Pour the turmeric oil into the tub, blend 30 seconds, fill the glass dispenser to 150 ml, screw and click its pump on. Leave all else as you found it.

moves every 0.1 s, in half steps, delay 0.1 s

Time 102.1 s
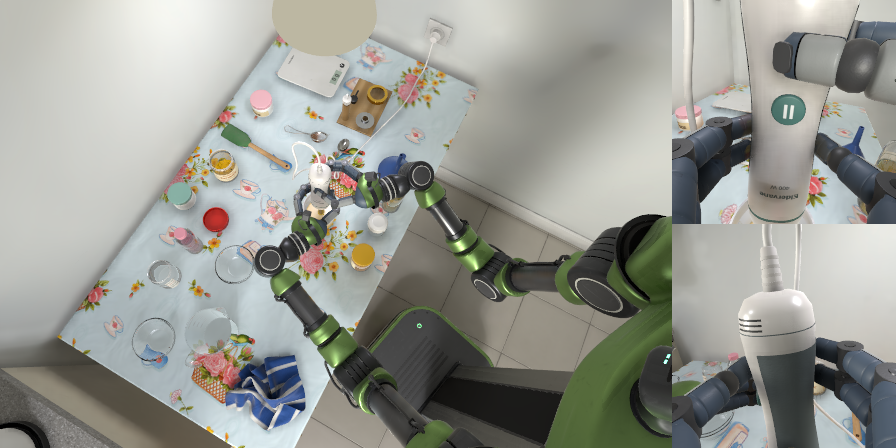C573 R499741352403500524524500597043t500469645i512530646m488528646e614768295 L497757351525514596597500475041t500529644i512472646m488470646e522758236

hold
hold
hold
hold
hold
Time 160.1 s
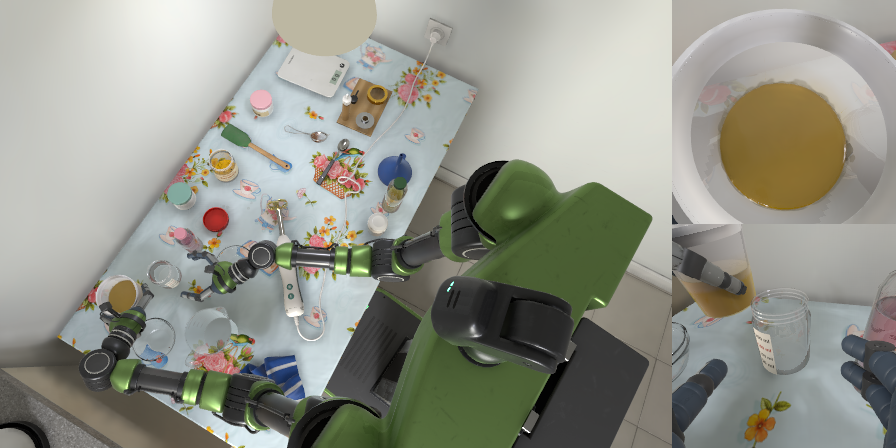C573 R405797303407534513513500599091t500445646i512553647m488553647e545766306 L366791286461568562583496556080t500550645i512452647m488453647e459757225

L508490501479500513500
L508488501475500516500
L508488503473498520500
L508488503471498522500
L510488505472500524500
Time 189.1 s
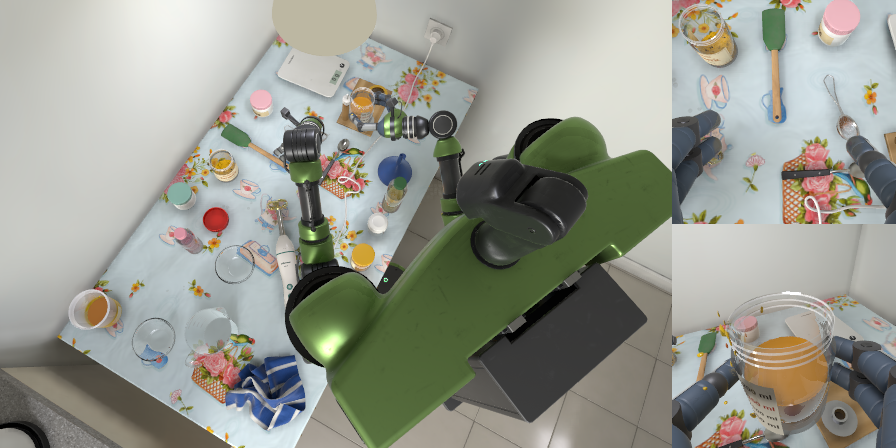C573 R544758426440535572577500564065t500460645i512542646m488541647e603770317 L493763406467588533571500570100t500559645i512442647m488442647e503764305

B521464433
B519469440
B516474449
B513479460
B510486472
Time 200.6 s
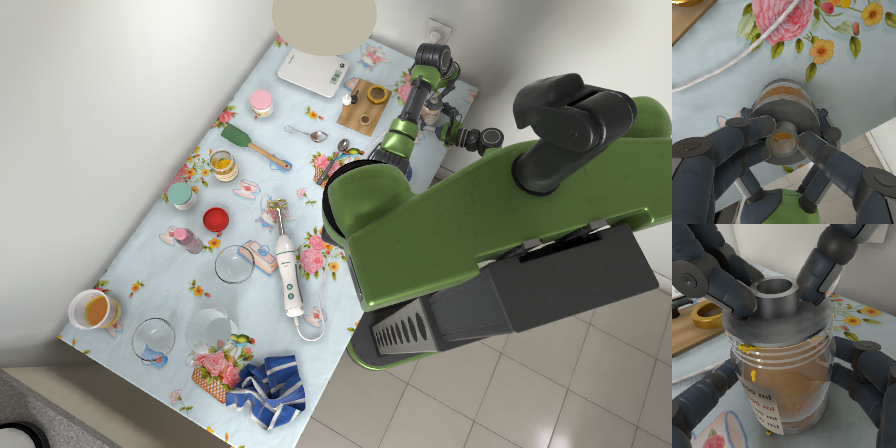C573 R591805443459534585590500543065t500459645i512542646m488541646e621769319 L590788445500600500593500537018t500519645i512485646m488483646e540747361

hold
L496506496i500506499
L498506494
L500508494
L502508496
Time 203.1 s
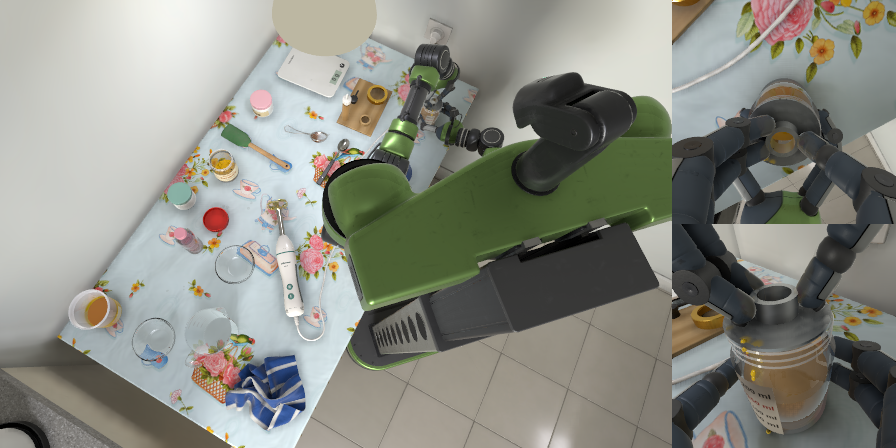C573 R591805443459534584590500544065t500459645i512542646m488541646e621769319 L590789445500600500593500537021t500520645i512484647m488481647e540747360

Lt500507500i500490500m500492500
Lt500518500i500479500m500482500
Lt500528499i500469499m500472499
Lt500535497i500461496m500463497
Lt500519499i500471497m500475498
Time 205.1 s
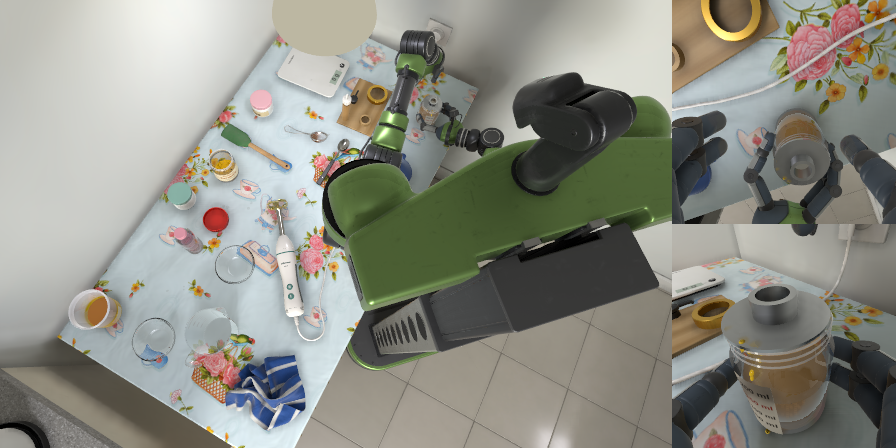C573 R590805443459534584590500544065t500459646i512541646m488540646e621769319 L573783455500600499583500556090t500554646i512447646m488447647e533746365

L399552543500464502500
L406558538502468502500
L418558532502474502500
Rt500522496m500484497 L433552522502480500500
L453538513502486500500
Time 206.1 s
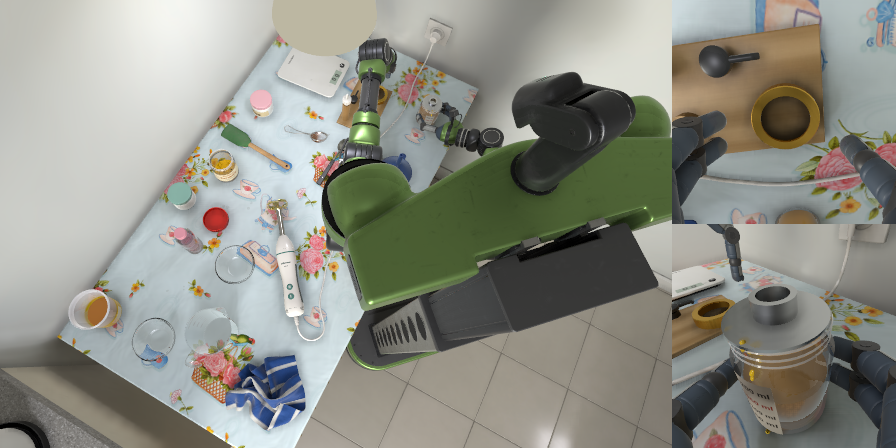C573 R590805443459534585590500544065t500459646i512541646m488540646e621769319 L547800466500600500562500579090t500554646i512447646m488447647e525746366

hold
hold
hold
hold
L502508500
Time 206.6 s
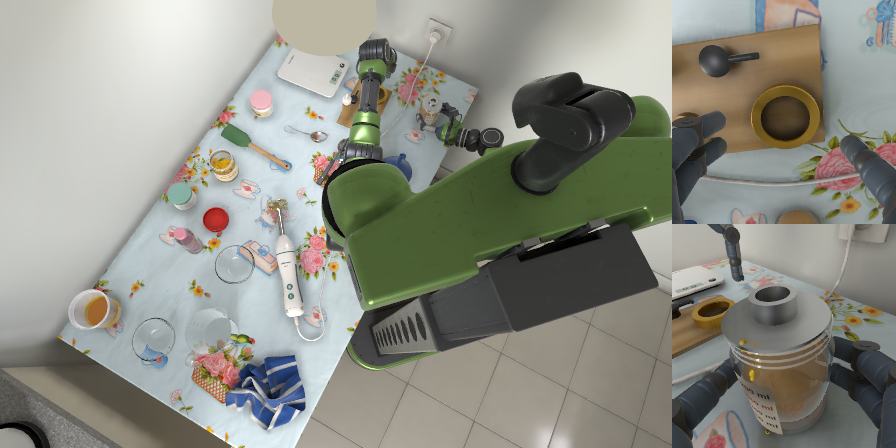C573 R590805443459534585590500544065t500459646i512541646m488540646e621769319 L547799466500600500562500579090t500554646i512447646m488447647e525746366

L502518500
L502532502
L500540502
L500542502
L500538500
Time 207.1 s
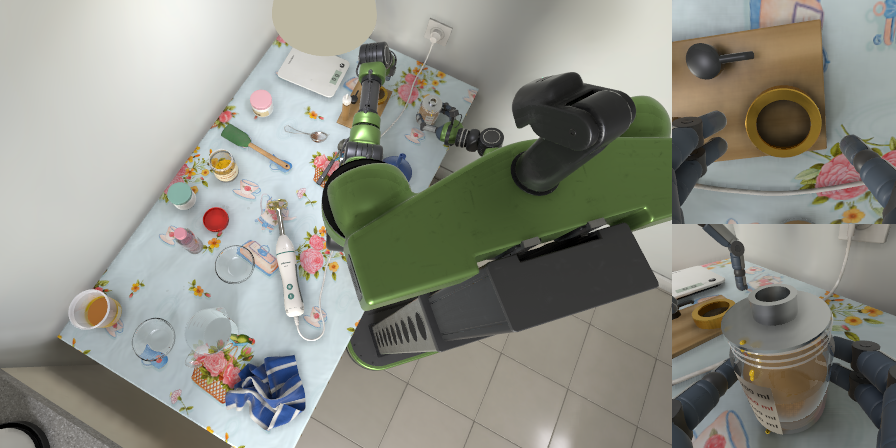C573 R590805443459534585590500544065t500459646i512541646m488540646e621769319 L547806466500600500562500579090t500554646i512447646m488447647e525745367

L500528500500500500500
L500518500
hold
hold
hold
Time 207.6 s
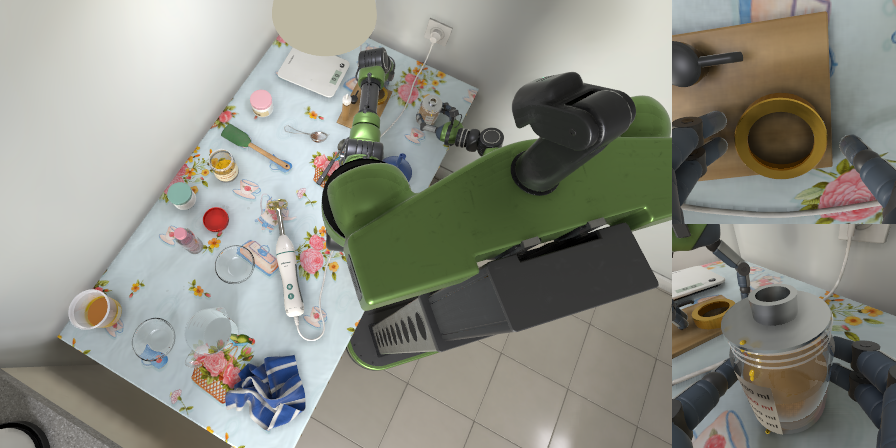C573 R590805443459534585590500544065t500459646i512541646m488540646e621769319 L548811467500600500562500579090t500554646i512447646m488447647e525744368

Lt500497500i500505500m500504500
Lt500496500m500505500
Lt500496500i500505500m500505500
Lt500496500i500505500m500505500
Lt500496500i500506500m500505500
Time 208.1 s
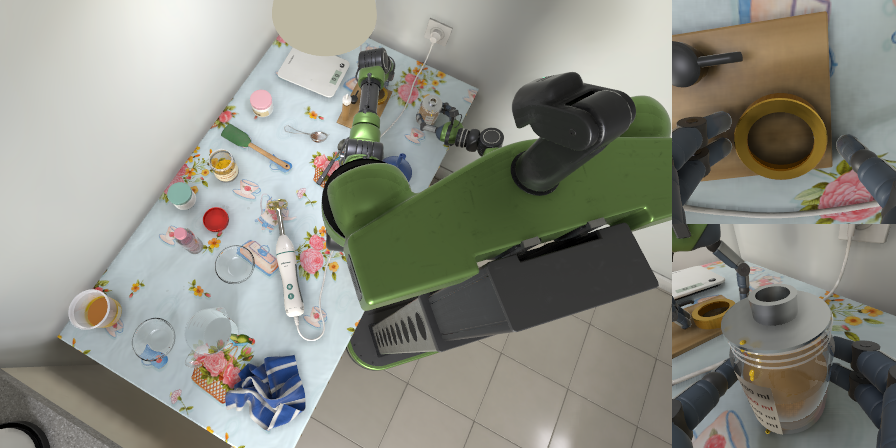C573 R590805443459534585590500544065t500459646i512541646m488540646e621769319 L548811467500600500562500579082t500551646i512452646m488452647e525744368

Lt500496500i500505500m500505500
Lt500496500i500505500m500505500
Lt500495500i500505500m500505500
Lt500495500i500505500m500505500
Lt500495500i500505500m500505500
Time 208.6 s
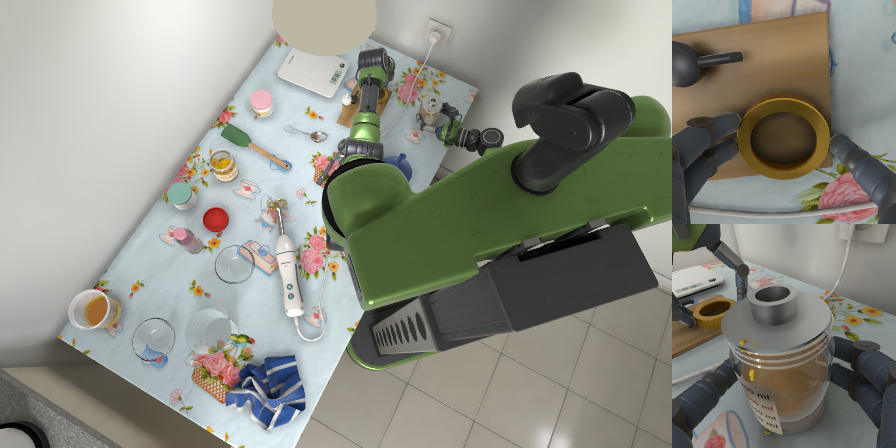C573 R590805443459534585590500544065t500459646i512541646m488540646e621769319 L548811467500600500562500579068t500544646i512459646m488459647e525744368

Lt500499500i500501500m500501500
Lt500485498i500511499m500511499
Lt500470493i500523496m500523496
Lt500460487i500531492m500531492
Li500531492m500531492
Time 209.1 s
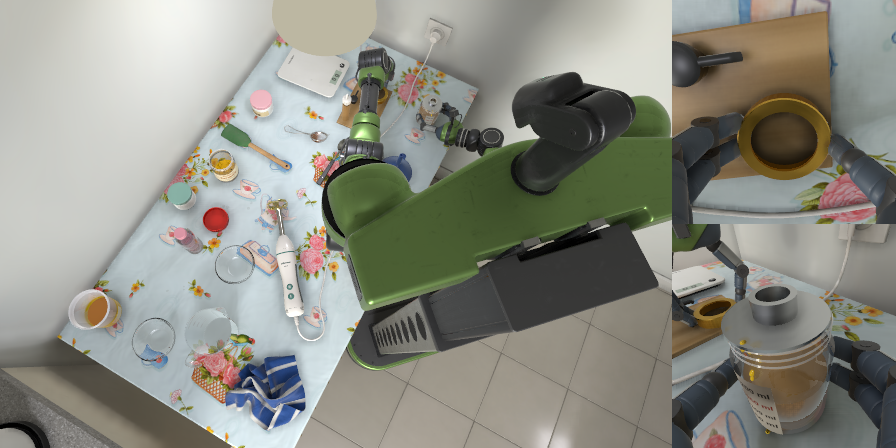C573 R590805443459534585590500544065t500459646i512541646m488540646e621769319 L548811467500600500562500579063t500541645i512461646m488460647e525744368

L500496498t500461487i500534491m500534491
L500490498
L500476498
L500458498
L500436498
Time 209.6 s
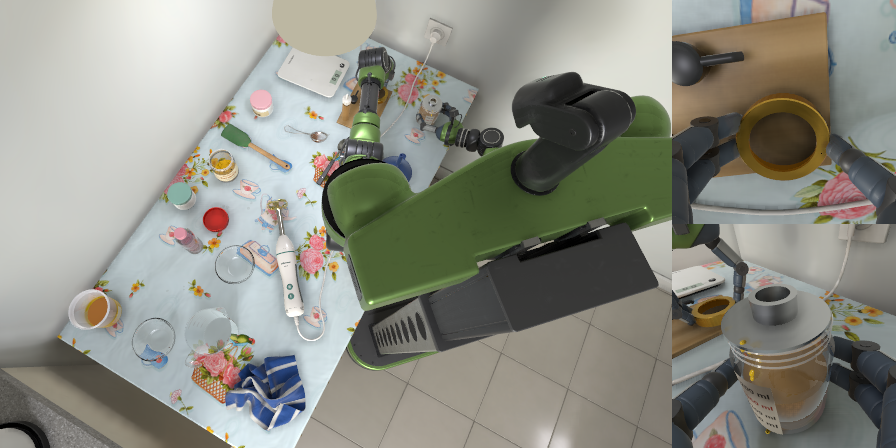C573 R590805443459534585590500544065t500459646i512541646m488540646e621769319 L548808467500600500562500579062t500540645i512461646m488460647e525745367

L500418498
L500402498
L504396496
L515404489
L533418482
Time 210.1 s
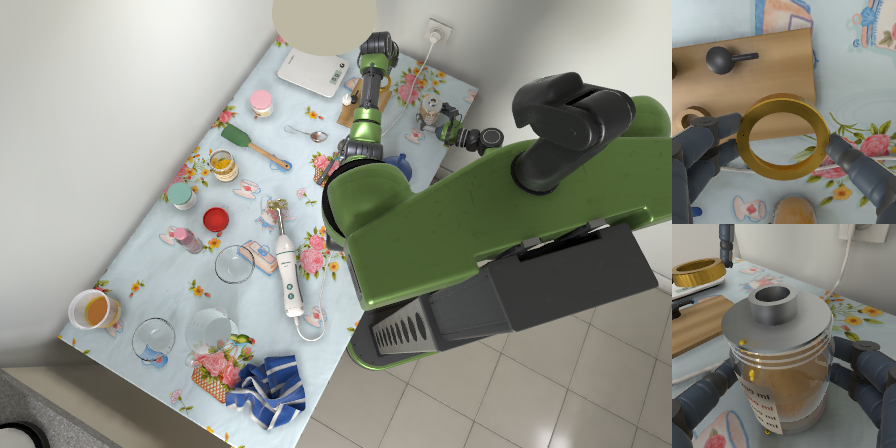C573 R590805443459534585590500544065t500459646i512541646m488540646e621769319 L548787466500600500562500579062t500540645i512461646m488460647e526745368

L558440468
L579460459
L597478447
L606486443
L610490441
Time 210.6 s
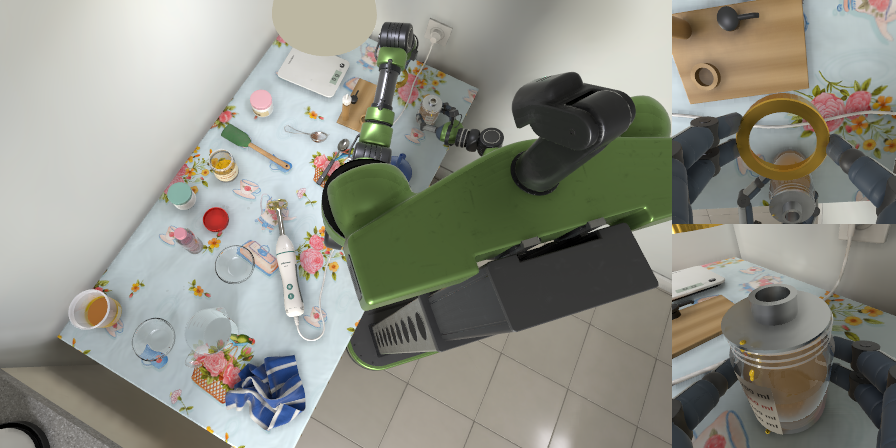C573 R590805443459534585590500544065t500459646i512541646m488540646e621769319 L566778457500600500562500579062t500540645i512461646m488460647e533747364

L608492441
L599498445
L585506452
L562514466
L541520477
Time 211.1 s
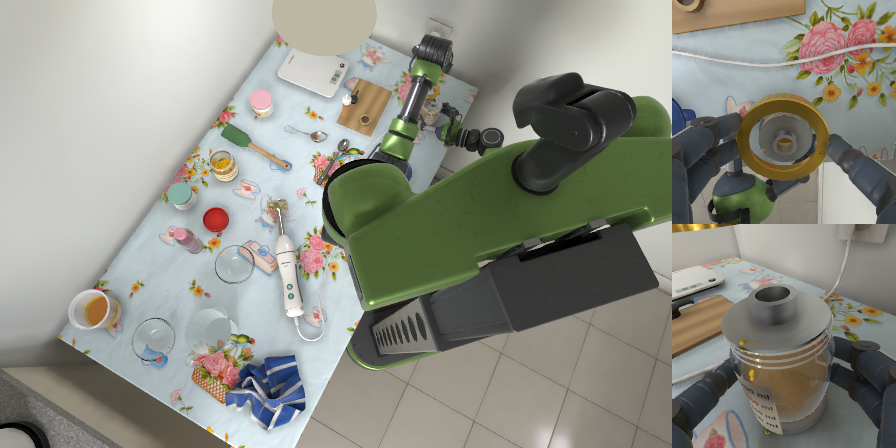C573 R591805443459534585590500544065t500459646i512541646m488540646e621769319 L586778447500600500562500579062t500540645i512461646m488460647e542749358

L519520489
L508516493
L500508498
hold
hold
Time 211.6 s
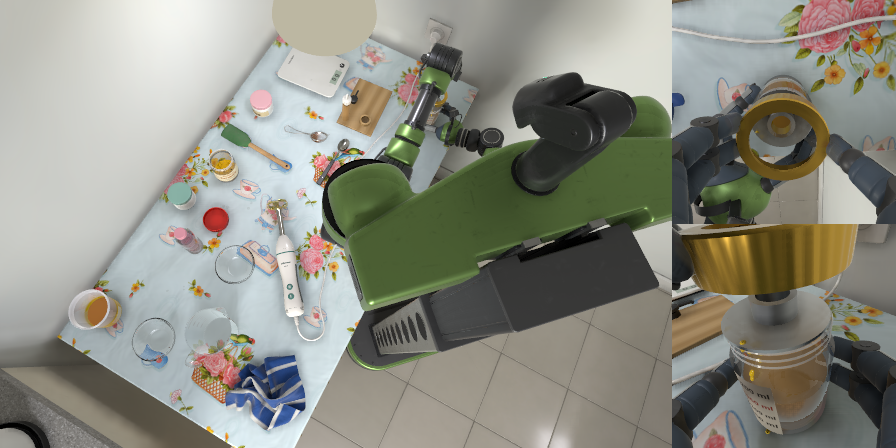C573 R590805443459534585590500544065t500459646i512541646m488540646e621769319 L590782445500600500562500579062t500540645i512461646m488460647e542749357

hold
hold
hold
L498498498
hold
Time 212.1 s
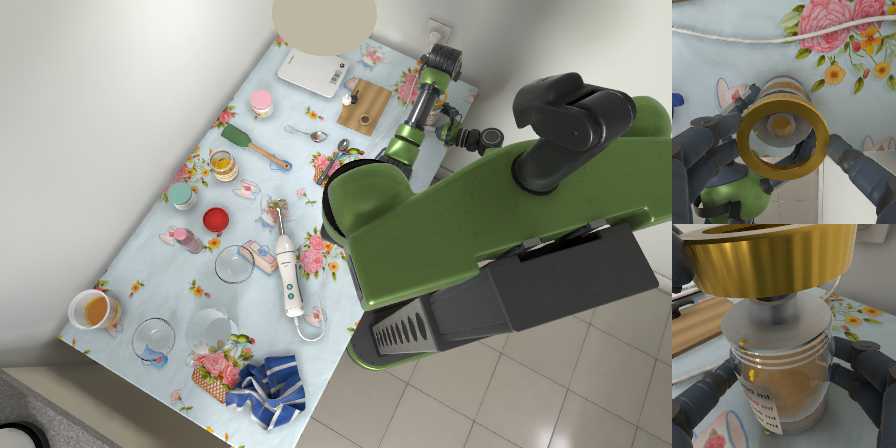C573 R590805443459534585590500544065t500459646i512541646m488540646e621769319 L590782445500600500562500579062t500540645i512461646m488460647e542750357

hold
Rt500532491i500475495m500476495 L498504498
Rt500540487i500469493m500469493 L498508498
Ri500468493 L498516498
Rt500539487m500468492 L498520496
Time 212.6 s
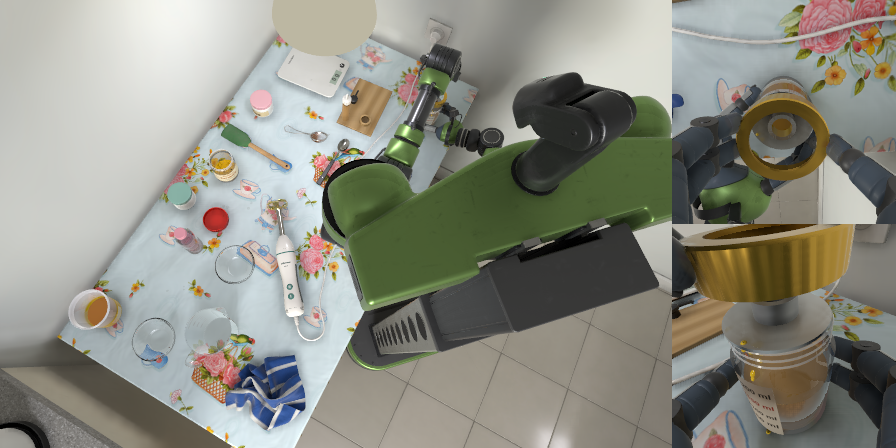C573 R591805443459534585590500544064t500460645i512541646m488541646e621769319 L590783445500600500562500579062t500540645i512461646m488460647e542750356

L498526496
L498526496
L500524498
L500518500
L500514498
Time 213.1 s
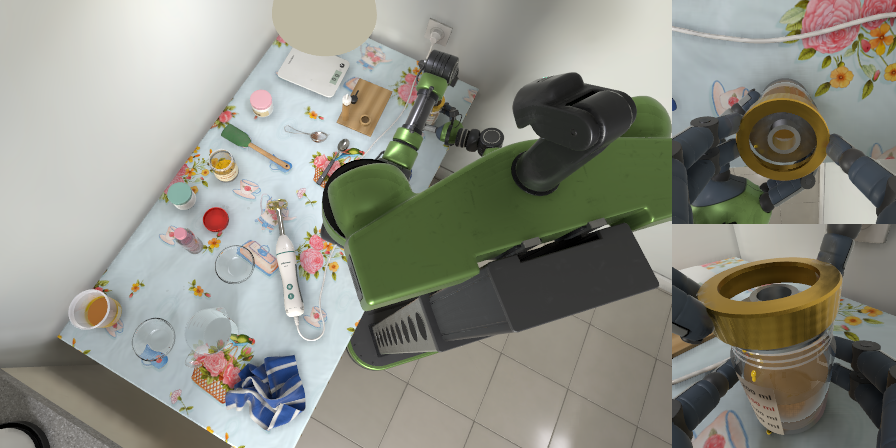C573 R591805443459534585590500544064t500460645i512541646m488541646e621769319 L589789445500600500562500579062t500540645i512461646m488460647e542751355

L500512498
L498510498
L498508498
hold
hold
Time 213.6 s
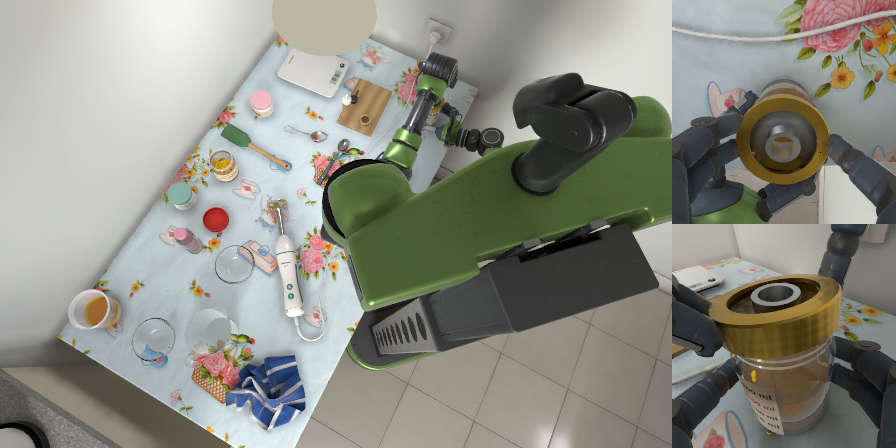C573 R591805443459534585590500543063t500460645i512541646m488541646e621769319 L590790445501600500562500579062t500540645i512461646m488460646e541751355

L498508496500540502500
L498508496500582502500
L498508496500610500500
L498508496500618500500
L498506498500620500500
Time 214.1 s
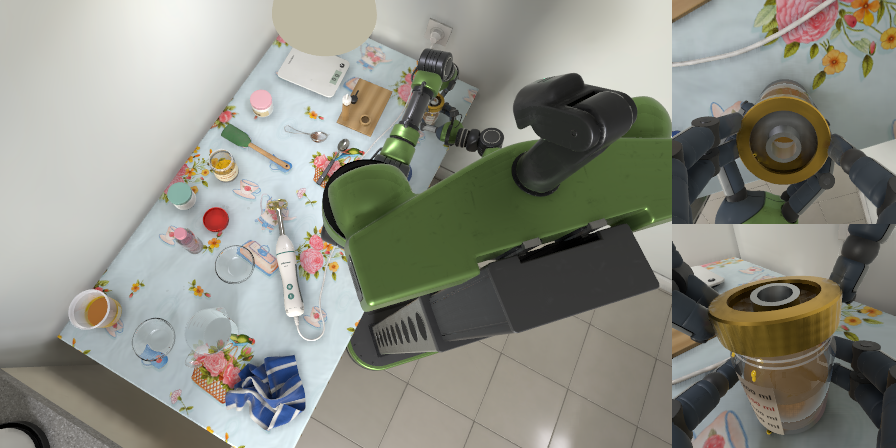C573 R591805443459534585590500543063t500460645i512541646m488541646e621769319 L590790445500600500591500542062t500541645i512462646m488461646e540747361

L498504498500620500500
L498500498500620498500
L498500498500620498500
L496500498498620498500
L498500498498614498500
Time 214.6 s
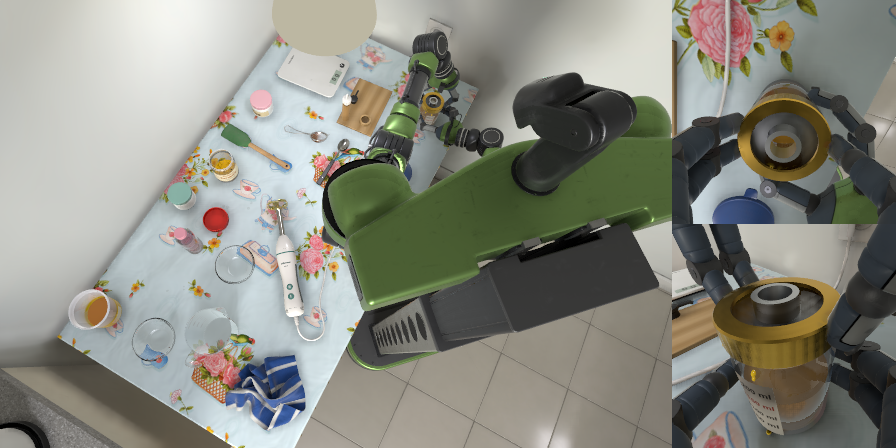C573 R590805443459534585590500543064t500460645i512541646m488540646e621769319 L590791445499600501589501454062t500541645i512462646m488461646e544733374

L498500496498580500500
L498498494498542500500
hold
hold
hold
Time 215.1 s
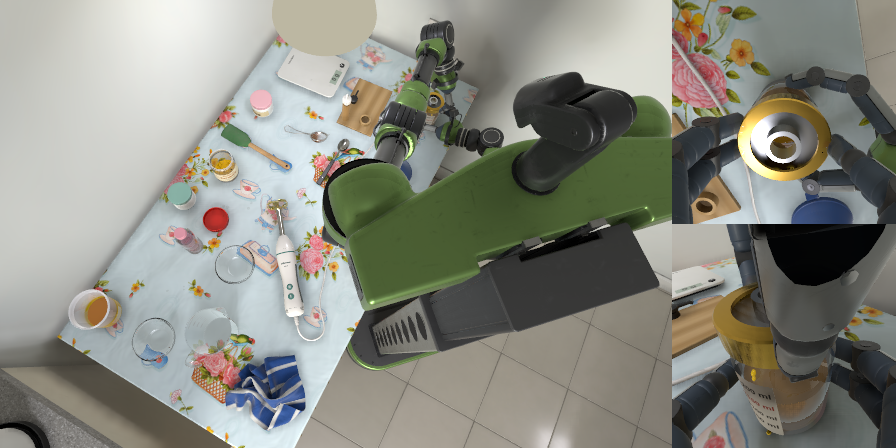C573 R590805443459534585590500544064t500460645i512541646m488540646e621769319 L590791445500600500560500420062t500541645i512462646m488461646e547723380

hold
hold
hold
Lt500473494i500522495m500522496
Lt500494500i500505500m500505500
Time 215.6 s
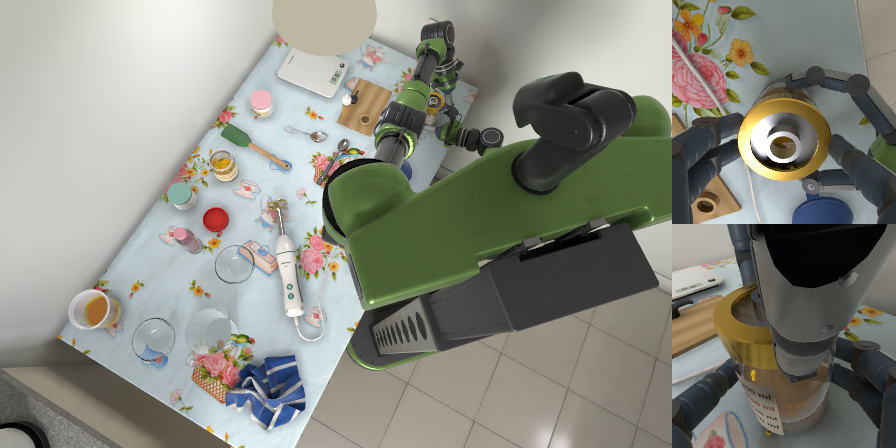C573 R590805443459534585590500543064t500460645i512541646m488540646e621769319 L590791445500600500560500420062t500541645i512462646m488461646e547723380

Lt500501500i500499500m500499500
Lt500502500i500498500m500498500
Lt500502500i500497500m500497500
Lt500504500i500494500m500495500
Lt500504500i500494500m500495500
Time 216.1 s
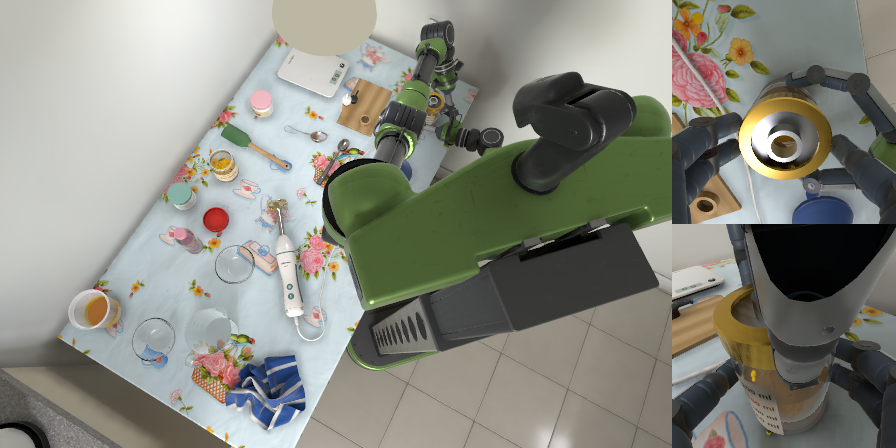C573 R590805443459534585590500543064t500460645i512541646m488541646e621769319 L590791445500600500560500420069t500545645i512459646m488458646e547722380

Li500496500
Lt500500501
hold
L498500498500488500500
L498500500502452500500
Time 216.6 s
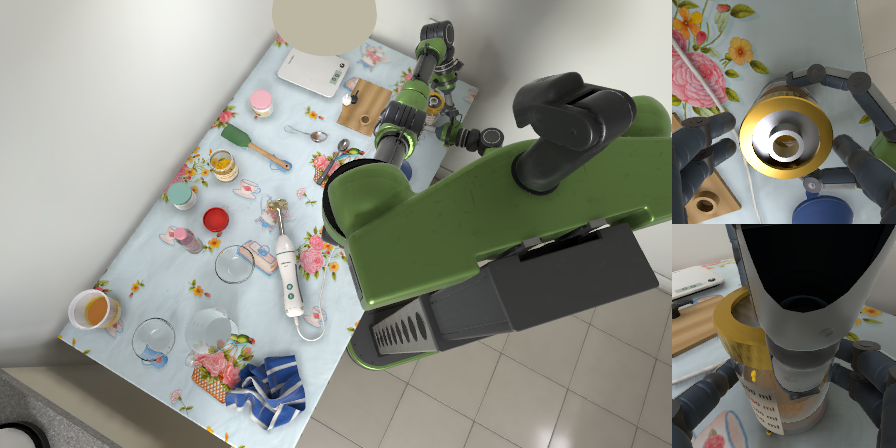C573 R591805443459534585590500544064t500460645i512541646m488541646e621769319 L590791445500600500561500421076t500547646i512454646m488454646e547723380

L498500498500414500500
L498498496500390500500
L500498496500382498500
L500498496502382498500
L500498496502382498500
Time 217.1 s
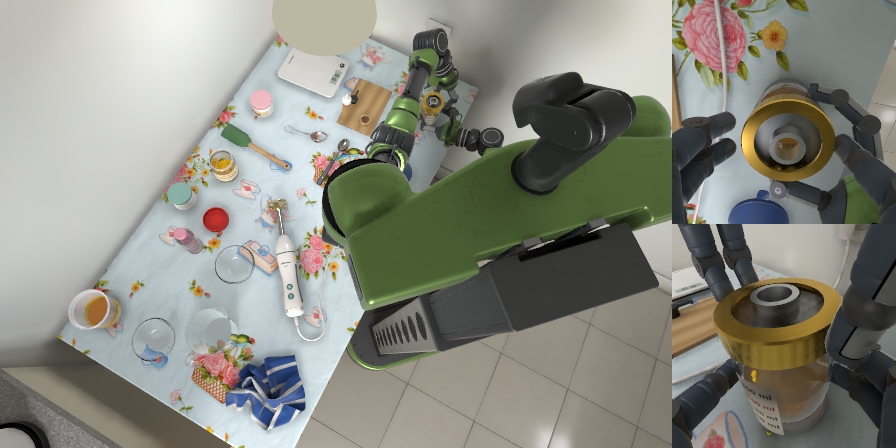C573 R590805443459534585590500544063t500460645i512541646m488541646e621769319 L589791445499600500597501478076t500547646i512454646m488454646e541741367

L500498496500382500500
L500498496500382500500
L500498496500382500500
L500498498502394500500
L502498498502432498500
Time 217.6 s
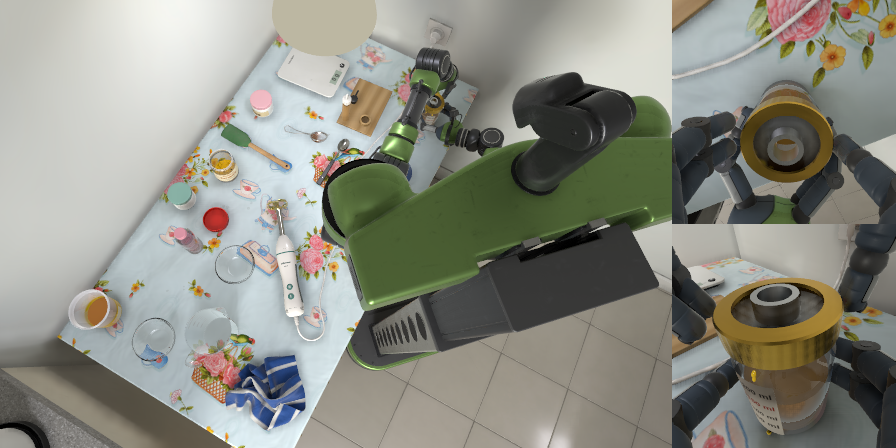C573 R591805443459534585590500544063t500460645i512541646m488541646e621769319 L589791445499600499577501563076t500547646i512454646m488454646e541750356

L502500498502468498500
L500500498
hold
hold
hold
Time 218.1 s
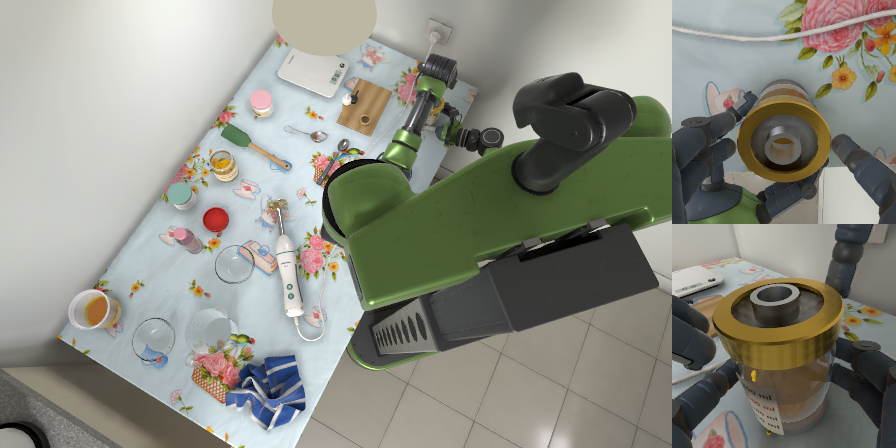C573 R591805443459534585590500544063t500460645i512541646m488541646e621769319 L590791445501600500562500579076t500547646i512454646m488454646e541751355

hold
hold
Lt500498499i500503500m500503500
Lt500496499i500505500m500505500
Lt500495500i500505500m500505500
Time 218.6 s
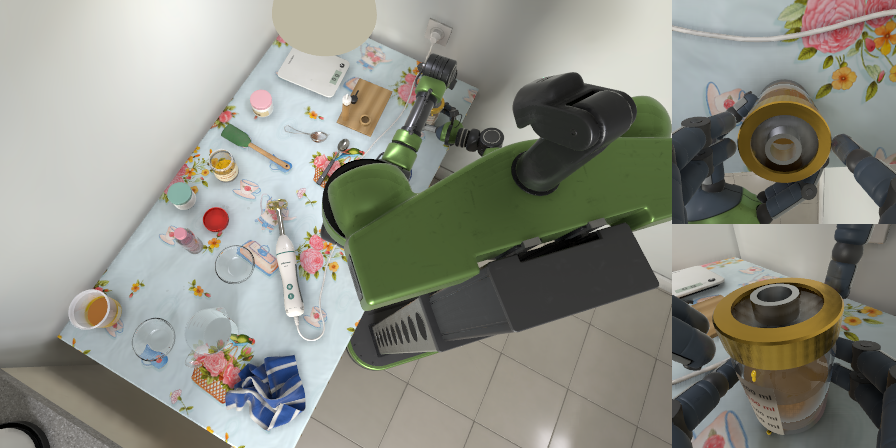C573 R591805443459534585590500544063t500460645i512541646m488541646e621769319 L590791445500600500562500579073t500546645i512455646m488455646e541751355

Lt500494500i500505500m500505500
Lt500500501i500505500m500505500
Li500505500m500501500
Lt500495500i500503500m500503500
Lt500478496i500513498m500514498
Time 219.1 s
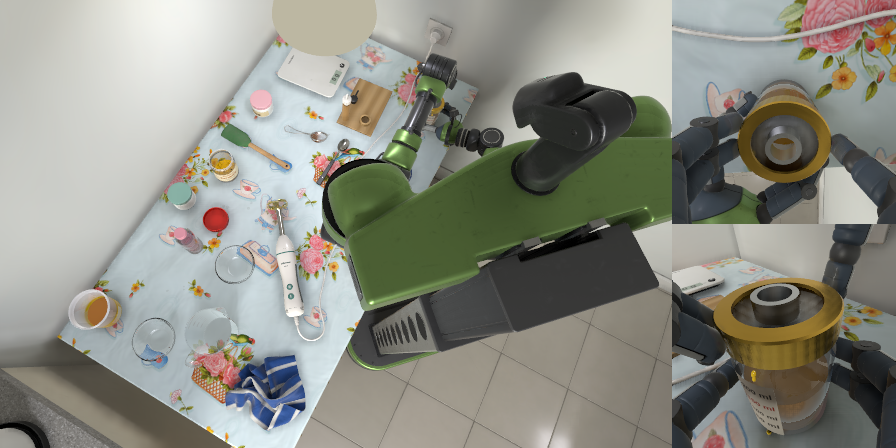C573 R591805443459534585590500543063t500460645i512541646m488541646e621769319 L589791445500600500562500579067t500544646i512461647m488459646e541751355

Lt500464490i500524495m500526495
Lt500459487i500530493m500531493
L498498496500504500500t500461487
L498498496500534502500t500460487i500532492m500533492
L498498496500572502500
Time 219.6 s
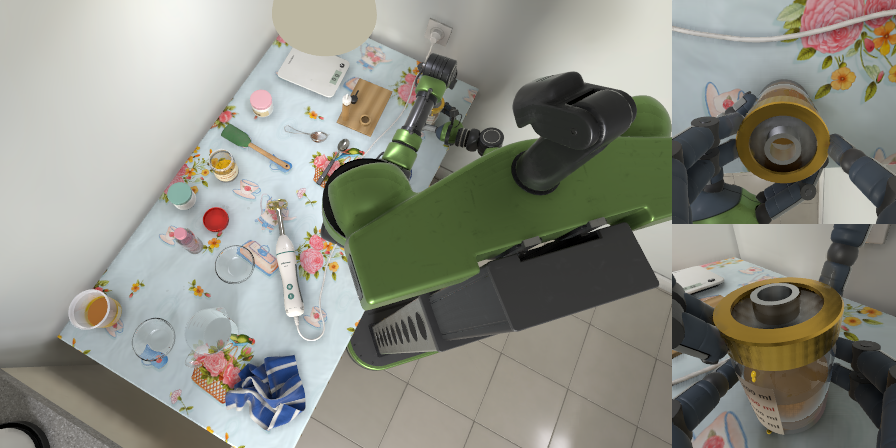C573 R591805443459534585590500543064t500460645i512541646m488541646e621769319 L590791445500600500566500575062t500540645i512462646m488460646e541751355

L498498496500602500500
L498498496500616498500
L498498496500620498500
L498498496500622498500
L498498496498620500500
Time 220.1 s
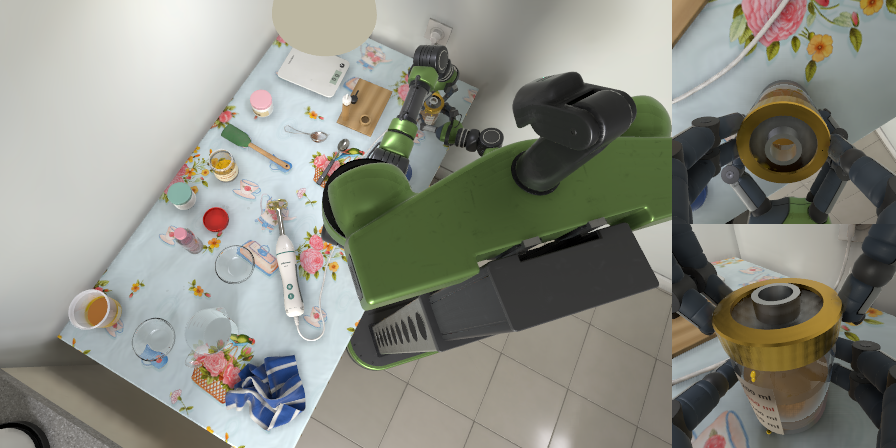C573 R590805443459534585590500543064t500460645i512541646m488540646e621769319 L590791445499600500599501510062t500541645i512462646m488461646e541744365

L496498496498620500500
L496498496498620500500
L496498496498618498500
L496498496498588498500
L494496494498548500500
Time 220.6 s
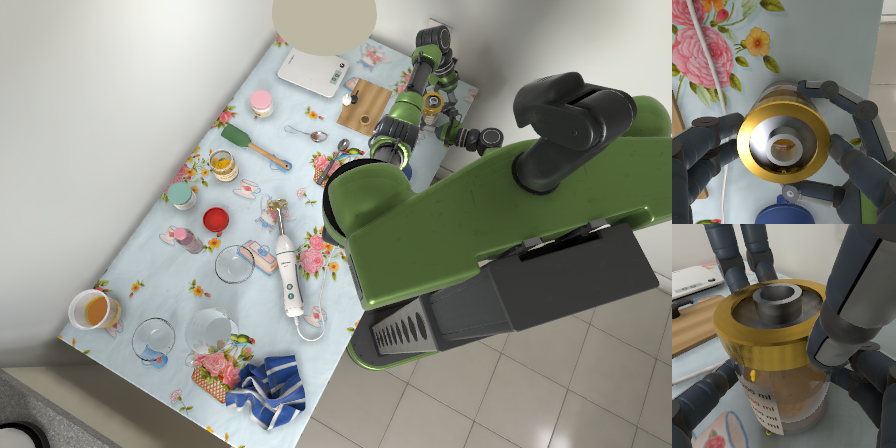C573 R590805443459534585590500543064t500460645i512541646m488540646e621769319 L590792445500600500570500428062t500541645i512462646m488461646e546724379

hold
hold
hold
Lt500465490i500527494m500528494
Lt500485498i500512499m500512499
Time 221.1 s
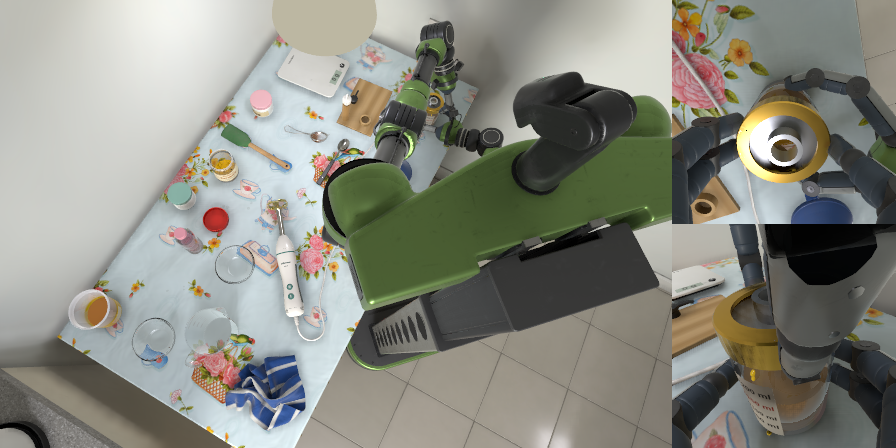C573 R590805443459534585590500544064t500460645i512541646m488540646e621769319 L590791445500600500560500420062t500540645i512462646m488461646e547722380

Lt500501500i500499500m500499500
Lt500502500i500498500m500498500
Lt500502500i500497500m500497500
Lt500502500i500496500m500496500
L498498498t500503500i500495500m500496500
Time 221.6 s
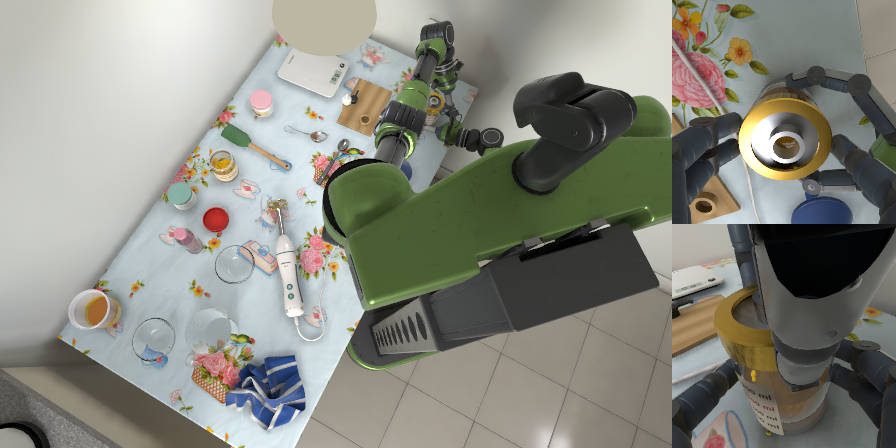C573 R591805443459534585590500543064t500460645i512541646m488540646e621769319 L590791445500600500560500420069t500545645i512459647m488458646e547722380

Lt500503500m500497500
Lt500502501
Lt500500501
L500498498500498500500
L498500498502468500500t500499500
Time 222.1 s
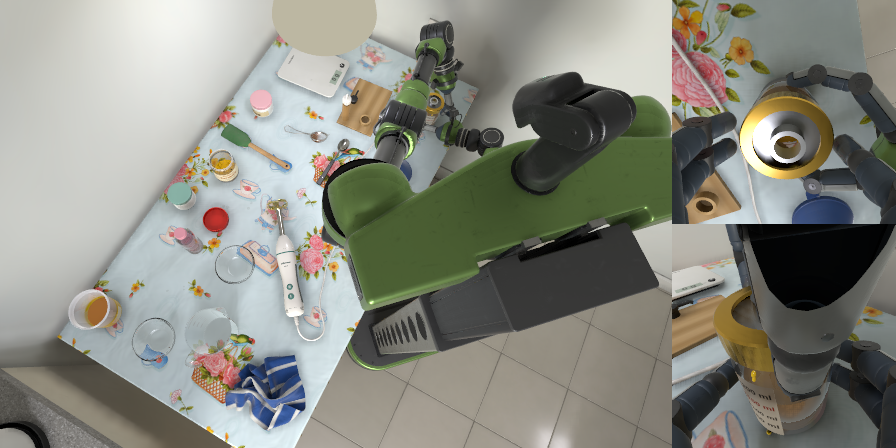C573 R591805443459534585590500544064t500460645i512541646m488540646e621769319 L590791445500600500560500420076t500548646i512455647m488455647e547722380

L498500498502428500500
L498500496500398500500
L498498496500386498500
L498498496500382498500
L500498496500382498500
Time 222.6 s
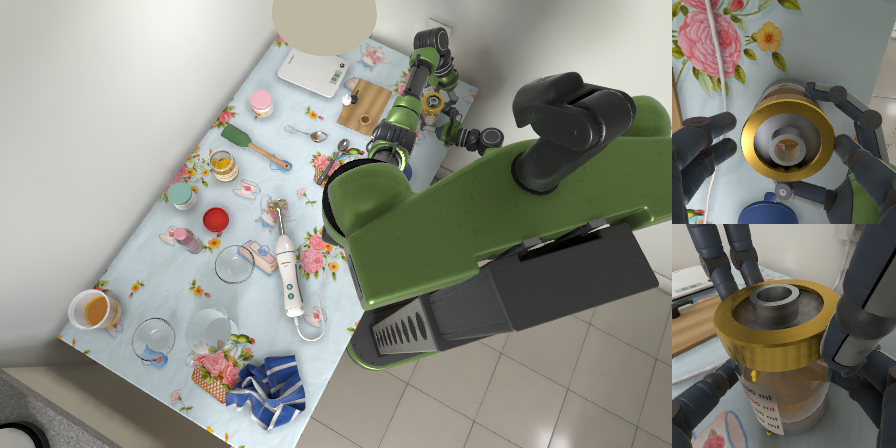C573 R590805443459534585590500544063t500460645i512541646m488540646e621769319 L589791445499600500595501470075t500547646i512455647m488455647e541740369

L500498496500382500500
L500498496502382500500
L500500496502382500500
L500498496502384500500
L502498498502414498500
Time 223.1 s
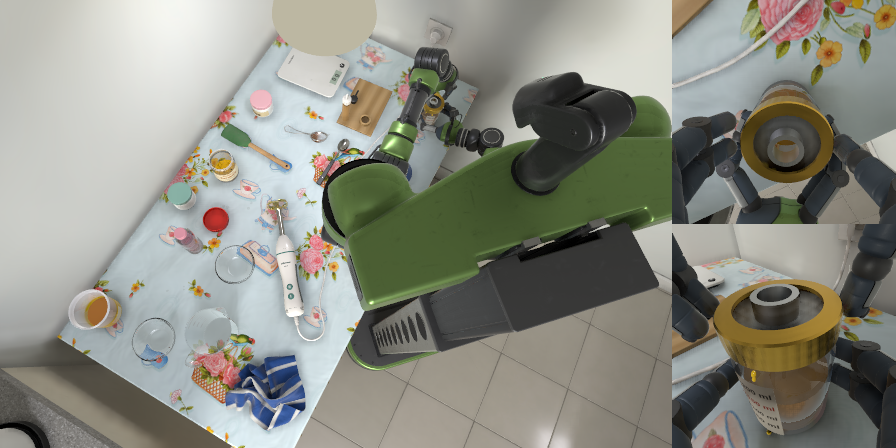C573 R591805443459534585590500544063t500460645i512541646m488540646e621769319 L589791445499600500576501565075t500547646i512455647m488455647e541750357

hold
hold
hold
hold
hold
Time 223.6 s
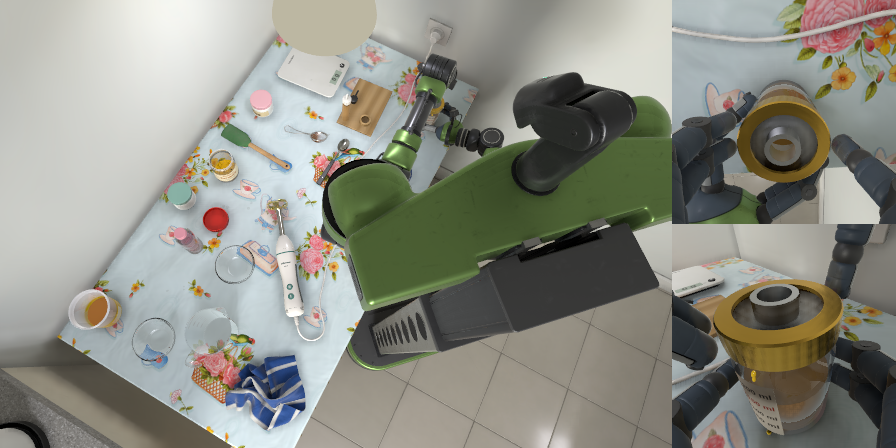C573 R591805443459534585590500544063t500460645i512541646m488540646e621769319 L590791445500600500562500578075t500547646i512455647m488455647e541751355

hold
hold
Lt500495500i500505500m500505500
hold
Lt500495500i500505500m500505500
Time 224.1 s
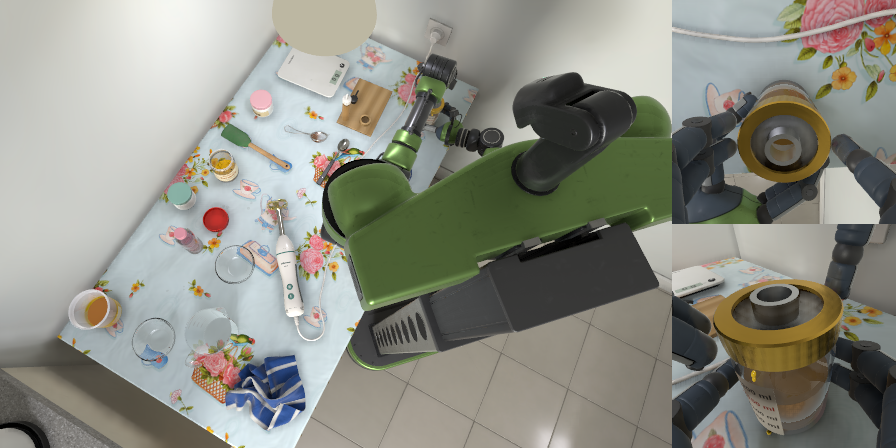C573 R591805443459534585590500544063t500460645i512541646m488540646e621769319 L590791445500600500562500578071t500545646i512457647m488457647e541751355

Lt500501500i500505500m500505500
Lt500501500i500505500m500501500
L500498498500498500500t500496500i500502500m500502500
Lt500479496i500513498m500514498
Lt500465491i500524495m500525495
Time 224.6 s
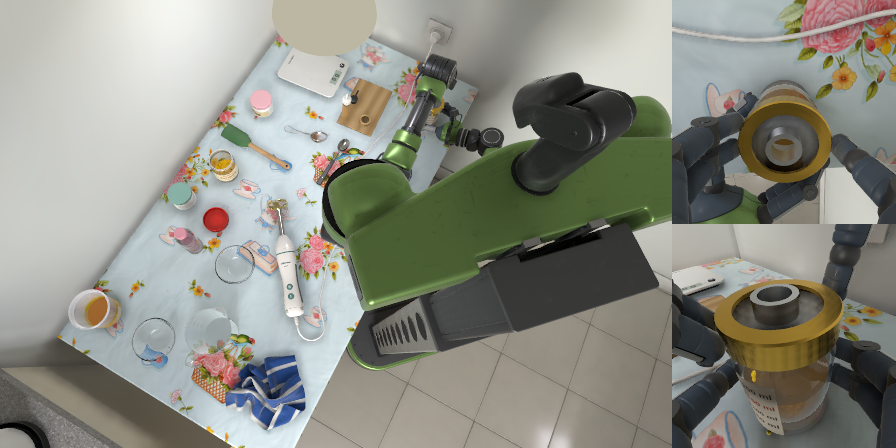C573 R591805443459534585590500544063t500460645i512541646m488541646e621769319 L590791445500600500562500579066t500544646i512461647m488459647e541751355

L498498498500516500500t500460487i500531492m500531492
L498498496500554500500
L498498496500590500500t500461487i500533492m500533492
L498498496500610500500
L498498498500618500500i500532492
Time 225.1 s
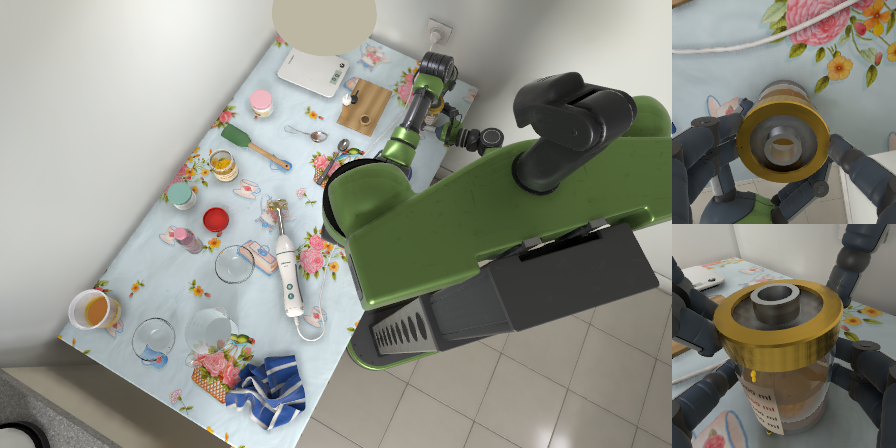C573 R590805443459534585590500543064t500460645i512541646m488540646e621769319 L590792445499600500589501545062t500541645i512462646m488461646e540749359

L498498498500620498500
L498498496500620498500
L496498496498620498500
L496498496498620500500
L496498498498620500500
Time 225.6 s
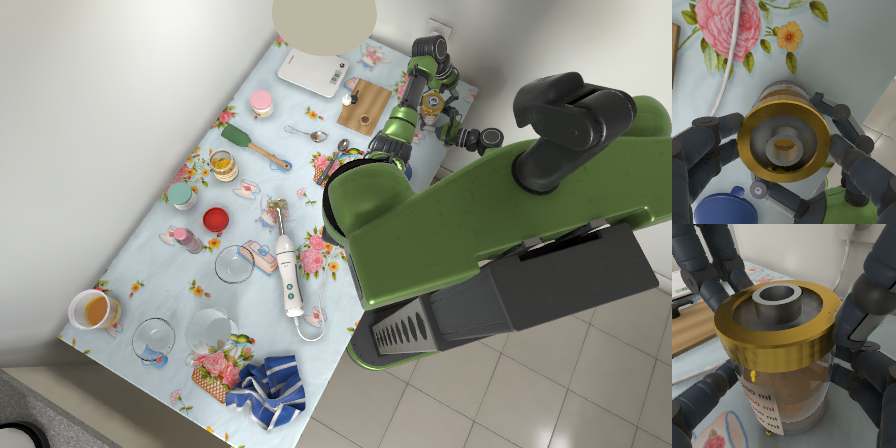C573 R590805443459534585590500543064t500460645i512541646m488540646e621769319 L590792445500600500594501465062t500541645i512462646m488461646e543735372

L496498496498606500500
L496496494498568498500
hold
L494496496500510500500
L494498496
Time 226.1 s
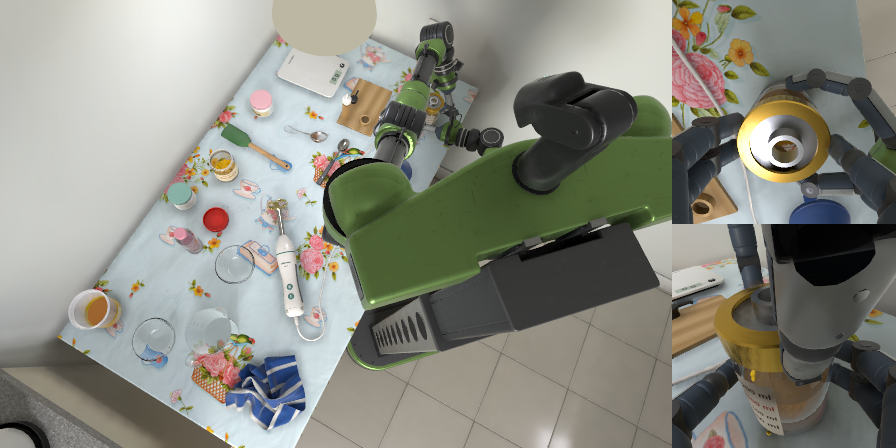C573 R590805443459534585590500543064t500460645i512541646m488540646e621769319 L590792445501600500560499420062t500541645i512462646m488461646e547722380

hold
hold
Lt500475495i500520497m500520497
Lt500496500i500503500m500504500
Lt500501500i500499500m500499500
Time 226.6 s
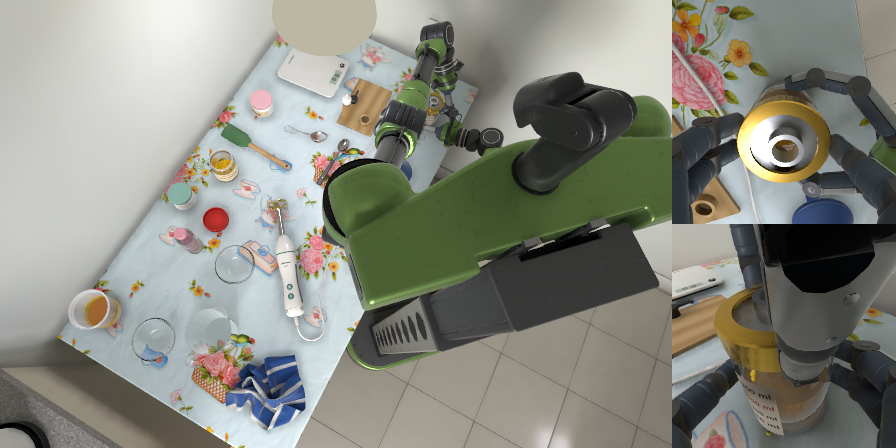C573 R590805443459534585590500543064t500460645i512541646m488540646e621769319 L590792445500600500560500420063t500541645i512461647m488461646e547722380

Lt500502500i500498500m500498500
L496498496t500502500i500496500m500496500
Lt500504500i500494500m500494500
hold
Lt500502501m500497500
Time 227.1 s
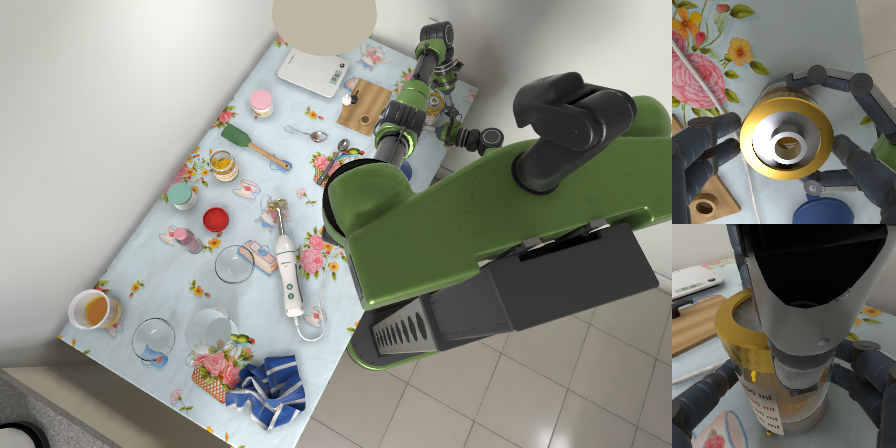C573 R590805443459534585590500544063t500460645i512541646m488540646e621769319 L589792445500600500560500420075t500547645i512455647m488455647e547722380

Lt500500501
Ri500467492m500468493
L498498498500484500500
L498498498500446500500
L498500498500410500500
